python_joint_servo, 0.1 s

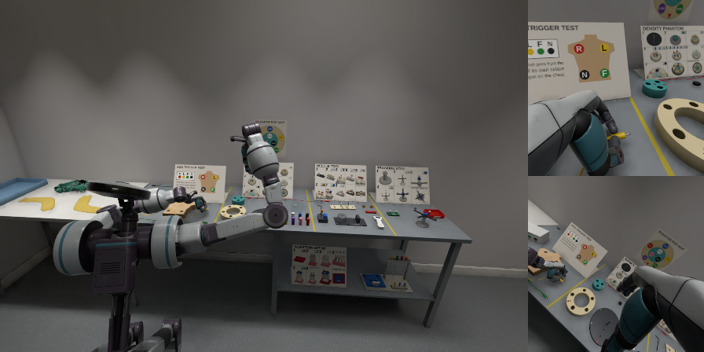R joints 56 100 34 101 103 -104 17, 472 -565 462, 0 0 -100, 100 0 0, 119, tips 21 -13 152, 30 130 154, 6 130 155. L joints 111 14 -76 104 45 -71 92, 721 -273 36, -5 -50 -87, -99 10 0, 0, tips 24 -43 133, 27 -69 136, 9 -54 83. Torso joints 286. Base. Camera -897 -499 949, 92 -11 -38, -12 -99 1
right.servo_j([0.974, 1.751, 0.587, 1.762, 1.802, -1.808, 0.298])
right.gripper.move(0.119)
right.move_thumb(0.021, -0.013, 0.152)
right.move_index(0.030, 0.130, 0.154)
right.move_middle(0.006, 0.130, 0.155)
left.servo_j([1.944, 0.247, -1.321, 1.809, 0.781, -1.246, 1.609])
left.gripper.move(0.000)
left.move_thumb(0.024, -0.043, 0.133)
left.move_index(0.027, -0.069, 0.136)
left.move_middle(0.009, -0.054, 0.083)
torso.move(0.286)
base.move(0.000, 0.000, 0.000)

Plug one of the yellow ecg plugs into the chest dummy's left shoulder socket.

right.servo_j([0.974, 1.754, 0.588, 1.760, 1.804, -1.807, 0.298])
left.servo_j([1.951, 0.248, -1.324, 1.809, 0.787, -1.246, 1.611])
left.move_thumb(0.024, -0.046, 0.132)
left.move_index(0.027, -0.066, 0.135)
left.move_middle(0.009, -0.055, 0.083)
torso.move(0.284)
